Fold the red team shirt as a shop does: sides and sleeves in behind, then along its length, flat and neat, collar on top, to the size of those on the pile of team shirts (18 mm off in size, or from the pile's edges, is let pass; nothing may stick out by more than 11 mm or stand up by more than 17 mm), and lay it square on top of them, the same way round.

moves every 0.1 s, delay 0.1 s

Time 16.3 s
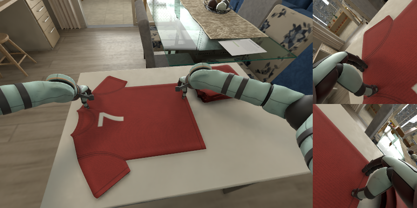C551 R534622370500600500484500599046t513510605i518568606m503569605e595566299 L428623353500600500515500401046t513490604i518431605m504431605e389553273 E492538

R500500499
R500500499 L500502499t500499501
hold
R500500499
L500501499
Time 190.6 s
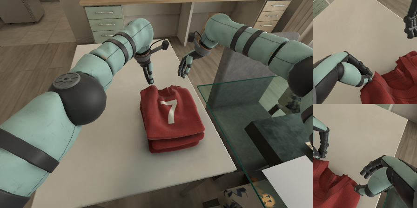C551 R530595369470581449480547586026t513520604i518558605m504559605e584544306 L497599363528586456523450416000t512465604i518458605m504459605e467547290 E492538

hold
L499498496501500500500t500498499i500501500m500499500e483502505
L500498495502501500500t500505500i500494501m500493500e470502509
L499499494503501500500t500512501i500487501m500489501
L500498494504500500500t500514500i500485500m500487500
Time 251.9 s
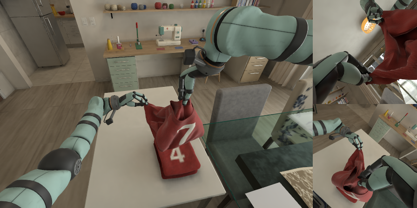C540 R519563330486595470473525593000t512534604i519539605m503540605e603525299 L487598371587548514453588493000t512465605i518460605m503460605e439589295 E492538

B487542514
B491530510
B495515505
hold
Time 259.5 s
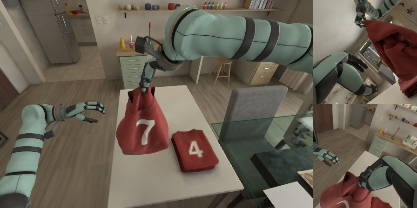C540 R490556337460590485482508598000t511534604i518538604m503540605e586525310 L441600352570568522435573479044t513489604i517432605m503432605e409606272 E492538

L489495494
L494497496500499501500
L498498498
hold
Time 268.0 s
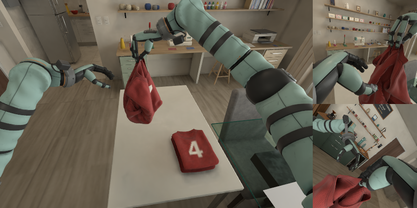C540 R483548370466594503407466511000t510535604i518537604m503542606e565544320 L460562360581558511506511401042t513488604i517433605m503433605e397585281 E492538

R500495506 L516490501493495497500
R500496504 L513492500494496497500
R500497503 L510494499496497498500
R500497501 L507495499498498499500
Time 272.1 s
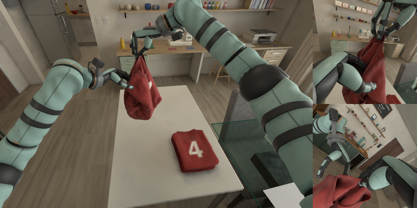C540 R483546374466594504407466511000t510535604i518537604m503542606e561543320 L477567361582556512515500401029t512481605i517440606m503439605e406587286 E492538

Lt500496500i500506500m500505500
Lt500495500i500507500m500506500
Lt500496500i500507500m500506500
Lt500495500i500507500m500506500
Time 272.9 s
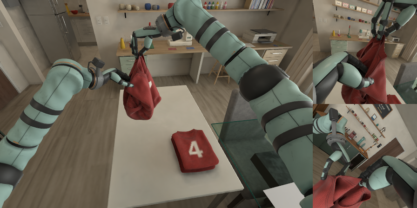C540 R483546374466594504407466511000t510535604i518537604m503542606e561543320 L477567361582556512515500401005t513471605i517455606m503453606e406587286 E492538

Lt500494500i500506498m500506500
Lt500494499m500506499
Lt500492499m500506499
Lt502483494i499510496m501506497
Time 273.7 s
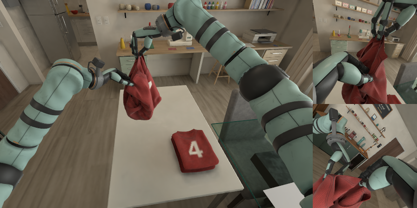C540 R483546374466594504407466511000t510535604i518537604m503542606e561543320 L477567361582556512515500401000t513466605i519458606m503460605e406587286 E492538

hold
hold
Ri495476483
hold
hold
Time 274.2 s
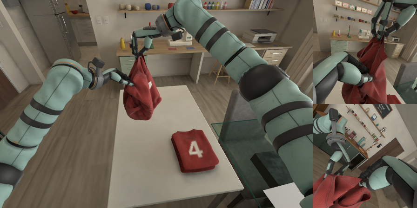C540 R483546374466594504407466511000t510535604i518537604m503542606e561543320 L477567361582556512515500401000t513466605i519458606m504461605e406587286 E492538

hold
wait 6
R501498498500501500500 L500497499500500501500
R501498497499503501500 L498496499
R500498497498505501500 L497494499500500502500
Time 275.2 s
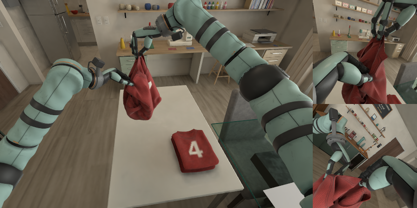C540 R483546374466594504407466513000t510535604i518537604m503542606e563543320 L477566361582557512515500401000t513466605i519458606m504461605e406586286 E492538

R500498497497507502500 L496493499500499504500
R500498497497510502500 L494491499501499505500
R500497496496512502500 L493488500501499506500
R501497496495512503500 L492488500501498507500
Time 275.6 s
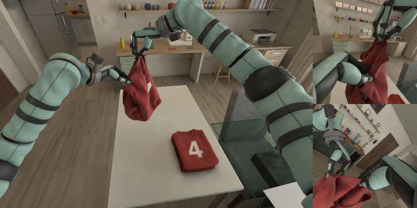C540 R483546373464593504410464524000t510535604i518537604m503542606e566544320 L475564361579560513516501401000t513466605i519458606m504461605e404583287 E492538

R500497496494513503500 L492488500501498507500
R500497496495514503500 L492488500501499507500
R500497496495514503500 L491487500501499507500
R500497497495513503500 L492487500501498507500
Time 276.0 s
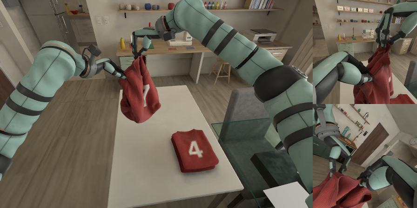C540 R482545372461592504419463547000t510535604i518537604m503542606e572542319 L470559362571569516518505402000t513466605i519458606m504461605e402575289 E492538

R500497497495513503500 L492488500501498507500
R500498496494514503500 L491487500501498507500
R500497496495514503500 L491487500501498507500
R500496496495514503500 L492488500501498507500
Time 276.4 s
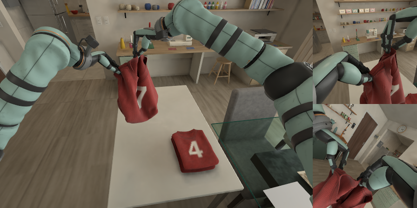C540 R482545371458590505433465565000t510535604i518537604m503542606e575539318 L466554363562576519520508402000t513466605i519458606m504461605e401568290 E492538

R500497496495514503500e503487497 L492487500501499507500
R499497496495514503500 L492487500501499507500
R500497496495514503500 L491488499501498507500
R500497496495513503500 L492488499501498507500
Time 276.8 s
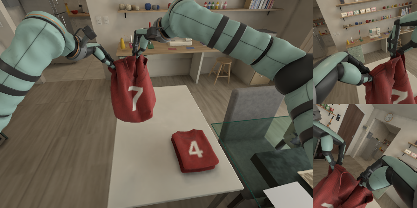C540 R482544370455589507450468580000t510535604i518537604m503542606e577534316 L462550364554582521521511403000t513466605i519458606m504461605e400562291 E492538

R500498496495512503500 L493489500501499506500
R500497497496510502500m502483489 L494490500501499506500
R500498498496508501500 L495492500500499505500
R500498498497506501500 L497494499500499503500e503498502
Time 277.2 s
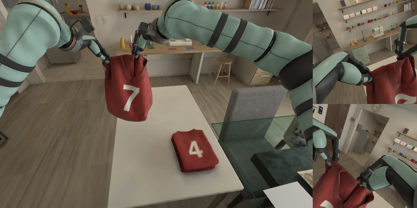C540 R481544369453588509465472589000t510535604i518537604m503543606e576531316 L458546364545586523522514404000t513466605i519458606m504461605e400557292 E492538

R500498498499504501500 L498496499
L499497499501500501500
R501498498500501500500
hold
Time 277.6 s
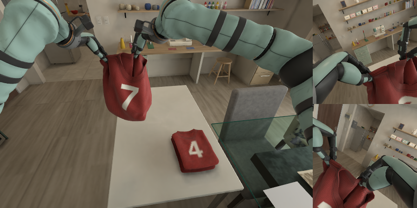C540 R481544369452587510470473592000t510535604i518537604m503543606e576530315 L457545365543587524522515404000t513466605i519458606m504461605e400557292 E492538

hold
hold
hold
hold
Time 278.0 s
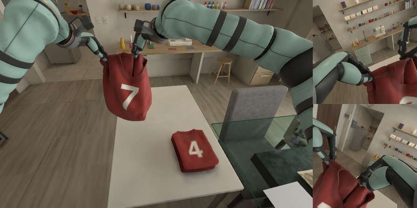C540 R481544369452587510470473592000t510535604i518537604m503543606e576530315 L457545365543587524522515404000t513466605i519458606m504461605e400557292 E492538

hold
Rt508535478i496479486m501485491
Rt505516492i499496496m500499496
Rt503487501i501520503m500513499
Rt503475501i501527502m500523499
Rt505471501i500526501m501522499
Rt502480500i498519499
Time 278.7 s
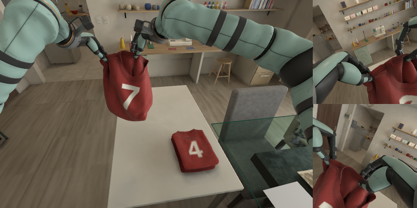C540 R481544369452587510470474592022t512522605i519556606m503558605e576530315 L457545365543587524522515404000t513466605i519458606m504461605e400557292 E492538

Rt500493500i499508499m500506500
Rt499500500
Ri500499500
hold
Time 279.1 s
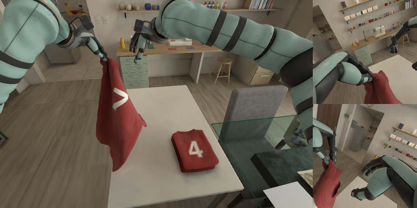C540 R481544369452587510470474592046t513510604i518568605m504568605e576530315 L457545365543587524522515404000t513466605i519458606m504461605e400557292 E492538

hold
hold
hold
hold
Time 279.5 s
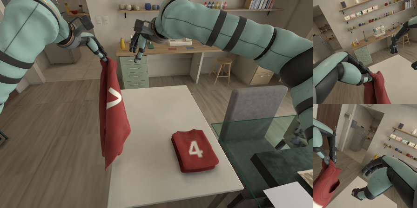C540 R481544369452587510470474592044t512511604i518567605m503568605e576530315 L457545365543587524522515404000t513466605i519458606m504461605e400557292 E492538

hold
hold
R501498498
R503495498
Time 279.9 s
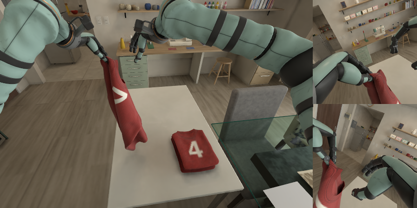C540 R481544369452587510470474592044t512511604i518567605m503568605e576530315 L457545365543587524522515404000t513466605i519458606m504461605e400557292 E492538

R506490498
R509486498
R511484498
R514485497499500501500
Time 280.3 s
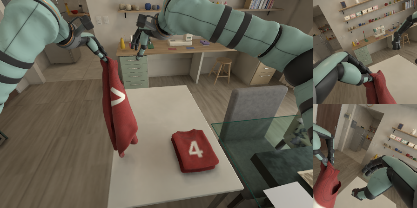C540 R484540369452587510470473592044t512511604i518567605m503568605e578528314 L457545365543587524522515404000t513466605i519458606m504461605e400557292 E492538

R517490498498501502500
R519497500496502504500
R521501501495502506500
R522504501494503507500
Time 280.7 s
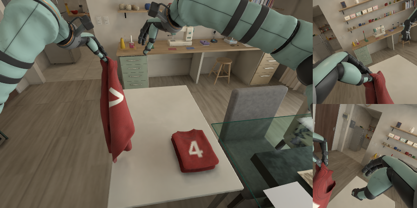C540 R491537369449585507473476593044t512511604i518567605m503568605e585529312 L457545365543587524522515404000t513466605i519458606m504461605e400557292 E492538

R521506501494503508500
R520507500494503508500
R519508500494503507500
R516509500494502507500 L500498498i495529481
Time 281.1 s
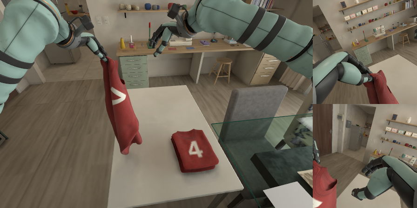C540 R500540370439579502481482596044t512511604i518567605m503568605e593533309 L457545365543587524522515404000t513466605i519458606m504461605e400557292 E492538

R513510500494502507500
R511511500495502507500
R509511499495501507500
R507512499495500507500
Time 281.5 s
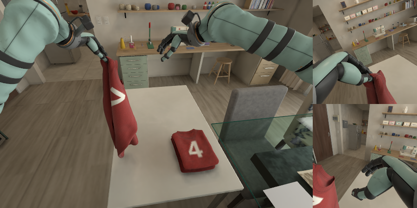C540 R505544370432573499485488598044t512511604i518567605m503568605e598536307 L457545365543587524522515404000t513466605i519458606m504461605e400557292 E492538

R507514499496500507500
R506516498496500507500
R505518498496499507500
R505520499496499507500
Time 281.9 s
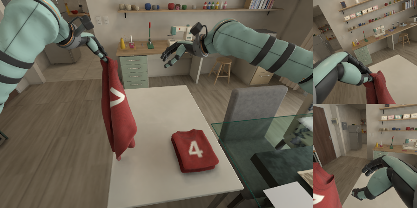C540 R508552370423564493486494599044t512511604i518567605m503568605e603544305 L457545365543587524522515404000t513466605i519458606m504461605e400557292 E492538

R505520499496500507500
R504520498496500507500
R502519498497500506500
R501517498497500505500
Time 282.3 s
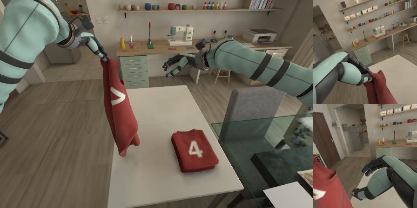C540 R510561370417555489486498599044t512511604i518567605m503568605e605551304 L457545365543587524522515404000t513466605i519458606m504461605e400557292 E492538

R500513498498499504500
R500508498
R500503498499500501500
R499501498
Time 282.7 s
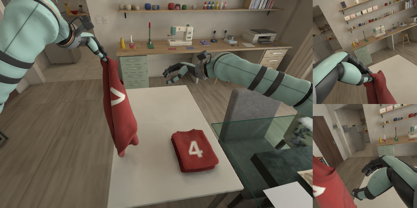C540 R510566370415551487485500599044t512511604i518567605m503568605e606555303 L457545365543587524522515404000t513466605i519458606m504461605e400557292 E492538

R499499498
hold
hold
hold
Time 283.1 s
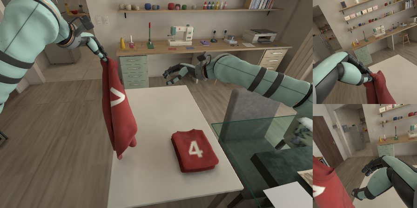C540 R510567370415550487485501599044t512511604i518567605m503568605e606555303 L457545365543587524522515404000t513466605i519458606m504461605e400557292 E492538

hold
R499498498
hold
hold
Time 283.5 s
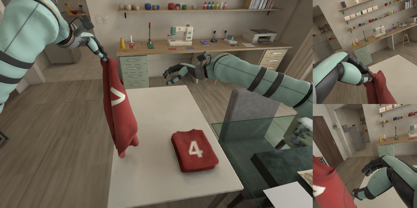C540 R510567370415550487485501599044t512511604i518567605m503568605e606555303 L457545365543587524522515404000t513466605i519458606m504461605e400557292 E492538

hold
hold
hold
hold
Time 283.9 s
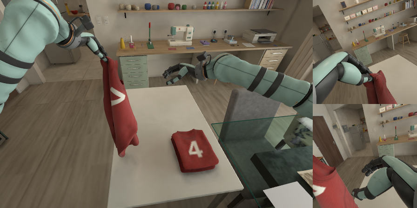C540 R510567370415550487485500599044t512511604i518567605m503568605e606555303 L457545365543587524522515404000t513466605i519458606m504461605e400557292 E492538

hold
hold
hold
hold
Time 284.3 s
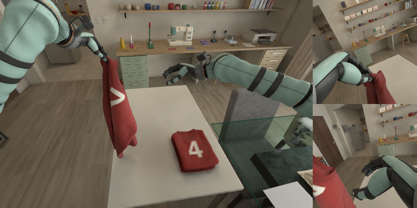C540 R510567370415550487485501599044t512511604i518567605m503568605e606555303 L457545365543587524522515404000t513466605i519458606m504461605e400557292 E492538

hold
hold
hold
hold
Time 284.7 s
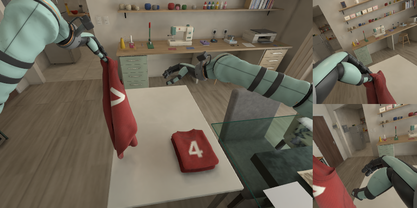C540 R510567370415550487485501599044t512511604i518567605m503568605e606555303 L457545365543587524522515404000t513466605i519458606m504461605e400557292 E492538

hold
hold
hold
hold
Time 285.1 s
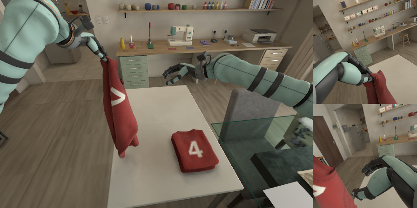C540 R510567370415550487485501599044t512511604i518567605m503568605e606555303 L457545365543587524522515404000t513466605i519458606m504461605e400557292 E492538

hold
hold
hold
hold
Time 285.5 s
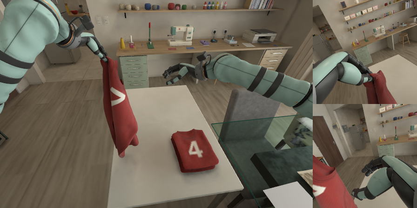C540 R510567370415550487485501599044t512511604i518567605m503568605e606555303 L457545365543587524522515404000t513466605i519458606m504461605e400557292 E492538

hold
hold
hold
hold
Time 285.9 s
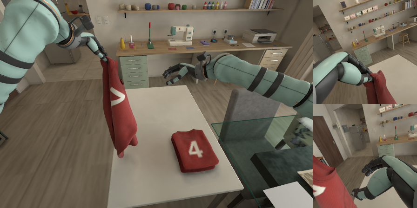C540 R510567370415550487485501599044t512511604i518567605m503568605e606555303 L457545365543587524522515404000t513466605i519458606m504461605e400557292 E492538

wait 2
R499499498500500501500 L500498498500501500500
R499500498 L501498498500503500500
R499501498 L501498498500505500500
R499501497500500501500 L501498498500506501500
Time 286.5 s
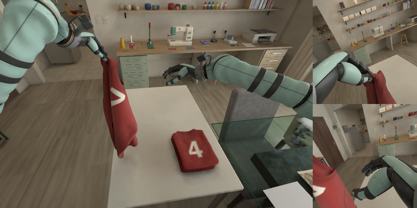C540 R510567370414549487485500599044t512511604i518567605m503568605e606555303 L458545365544587522519515403000t513466605i519458606m504461605e400557292 E492538

R499502497500500502500 L502498498500508501500
R499504497500500502500 L504498498501510500500
R499505496500500502500 L504497498501511500500
R499504496500500502500 L504497497500512501500
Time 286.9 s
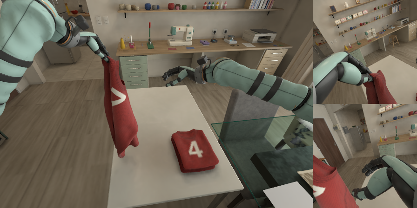C540 R510569369413547487485500599044t512511604i518567605m503568605e607557302 L459545364546587516504516401000t513466605i518458606m504461605e401558292 E492538

R499504496500500503500 L504497497501512501500
R499505496e501503499 L504498497501511501500
R499505496500500502500 L504498497501511501500
R499504496500500503500 L504497498501512500500
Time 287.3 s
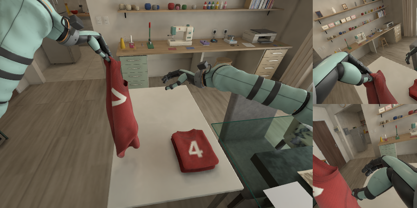C540 R509572368411544487485500599044t512511604i518567605m503568605e607559302 L461544363547588509486517402000t513466605i518458605m504461605e402559293 E492538

R499504496 L504497498500512500500
R499505496499500502500 L504498497500512501500
R499505496499500503500 L505498497501512501500
R499504496500500503500 L505497498501512501500
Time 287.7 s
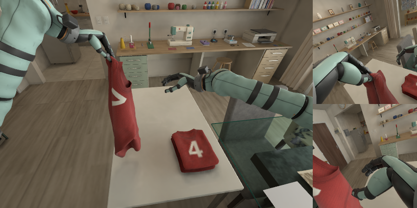C540 R509574367410540486485500599044t512511604i518567605m503568605e608561301 L463544363547588501470517406000t513466605i518458605m504461605e404558294 E492538

R499504496500500502500 L504497498500512501500
R498505496500500502500 L504498497500512500500
R498505496500500502500 L504498497501511500500
R499505496500500502500 L504498497501511501500
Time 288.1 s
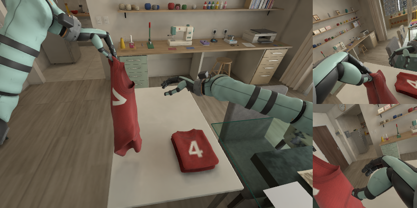C540 R509577366408537486485500599044t512511604i518567605m503568605e608564300 L465544362545589493452517414000t513466605i518458605m504461605e408557296 E492538

R499504496500500502500 L505497497501512501500
R498504496500500503500 L505497497501512501500
R498505496500500503500 L504498498501511501500
R499505496500500502500 L504498498501512501500
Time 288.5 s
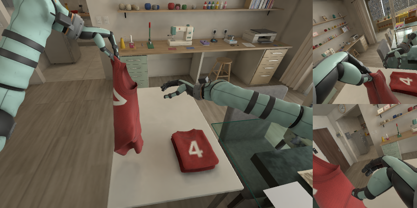C540 R508579365407533486485499599044t512511604i518567605m503568605e608566299 L467543361542590487439517423000t513466605i518458605m504461605e411555298 E492538

R499505496499500502500 L504498497500512501500
R498504496499500502500 L505497497500511501500
R498504496500500502500 L505497497501511501500
R499504496500500503500 L504497497501512501500
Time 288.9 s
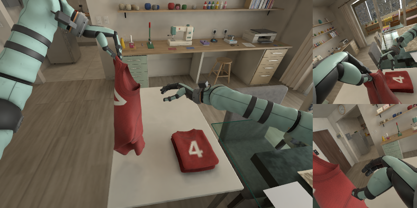C540 R508582364406530486485500599044t512511604i518567605m503568605e608570298 L470543361537590479424517437000t513466605i518458605m504461605e417551300 E492538

R499504496500500503500 L504498497501512501500
R498505496500500502500 L504498497501512501500
R498504496500500502500 L505498497500511501500
R499504496500500502500 L504497497500510501500
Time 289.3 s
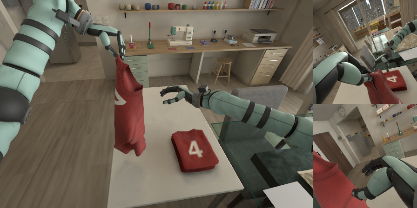C540 R508585363405526486486500599044t512511604i518567605m503568605e608574297 L472543360532591473414516451000t513465605i518458605m504461605e424545302 E492538

R498503496500500502500 L503497497501509500500
R498502496 L502498497501507500500
R498501497500500501500 L501498497501505501500
L500498497500503501500
